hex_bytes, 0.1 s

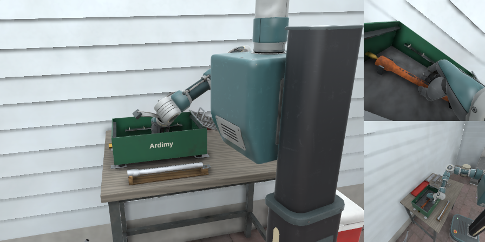R -117 447 1085, -13 97 20, -19 -22 96, 14, tips 15 32 124, 21 61 125, 4 62 125, -12 62 122, -27 58 109. Base. Camera 1284, -1 32 95, 100 3 0

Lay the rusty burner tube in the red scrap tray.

8028097FA800800800FFB800800800800800800800800800800800800800800800800800800
